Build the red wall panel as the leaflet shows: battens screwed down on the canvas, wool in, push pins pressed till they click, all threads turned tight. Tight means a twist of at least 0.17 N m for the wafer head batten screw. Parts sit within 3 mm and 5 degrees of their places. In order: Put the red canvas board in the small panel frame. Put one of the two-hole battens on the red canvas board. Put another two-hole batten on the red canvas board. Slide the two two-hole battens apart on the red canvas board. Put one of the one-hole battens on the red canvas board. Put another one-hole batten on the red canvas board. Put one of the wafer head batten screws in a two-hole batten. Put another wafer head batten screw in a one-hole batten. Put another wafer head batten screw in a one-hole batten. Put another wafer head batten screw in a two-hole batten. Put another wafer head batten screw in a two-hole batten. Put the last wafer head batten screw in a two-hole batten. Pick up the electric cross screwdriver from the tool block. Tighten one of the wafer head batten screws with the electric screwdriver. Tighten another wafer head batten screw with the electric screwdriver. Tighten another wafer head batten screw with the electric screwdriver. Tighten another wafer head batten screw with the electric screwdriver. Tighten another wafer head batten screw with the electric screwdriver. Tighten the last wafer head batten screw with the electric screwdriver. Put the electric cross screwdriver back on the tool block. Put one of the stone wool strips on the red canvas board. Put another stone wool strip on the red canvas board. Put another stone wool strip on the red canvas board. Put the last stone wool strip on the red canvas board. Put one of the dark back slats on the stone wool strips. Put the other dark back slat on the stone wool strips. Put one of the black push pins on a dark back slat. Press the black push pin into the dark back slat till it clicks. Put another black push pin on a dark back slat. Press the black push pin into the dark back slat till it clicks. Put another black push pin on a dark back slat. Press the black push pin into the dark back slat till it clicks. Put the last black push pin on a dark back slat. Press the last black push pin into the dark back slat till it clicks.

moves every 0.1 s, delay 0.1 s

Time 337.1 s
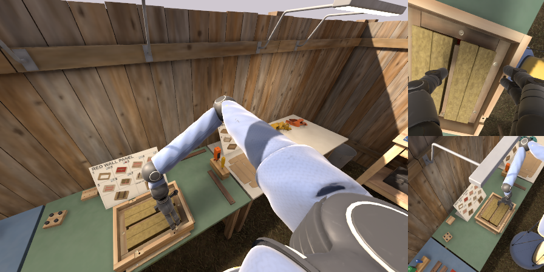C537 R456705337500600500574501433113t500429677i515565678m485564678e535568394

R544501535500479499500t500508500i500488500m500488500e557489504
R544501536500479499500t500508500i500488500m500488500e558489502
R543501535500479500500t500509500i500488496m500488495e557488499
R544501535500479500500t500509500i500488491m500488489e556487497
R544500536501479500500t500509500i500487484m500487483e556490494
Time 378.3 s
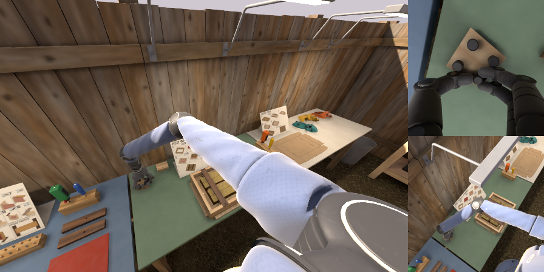C537 R390728395500600500566499575007t500484657i515513660m485514660e479580373

Rm500495499
R500498498m500495498
R500493498
R500487499
R501479499
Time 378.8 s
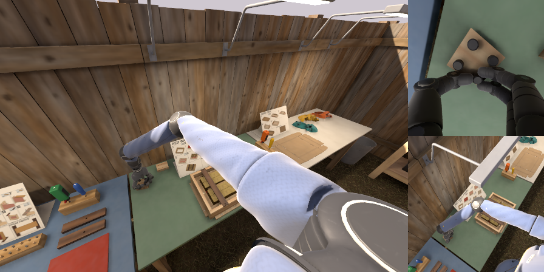C537 R391726395500600500566499575007t500484657i515512660m485513660e479578373

R505475499
R523477504
R545484509
R561488513e552481526
R566489513499501500500
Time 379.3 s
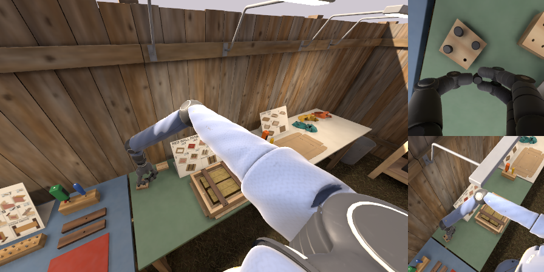C537 R407717399500600501566499575007t500484657i515512660m485513660e496567384

R566489513
R566489513
R565489513
R567489513
R567489513
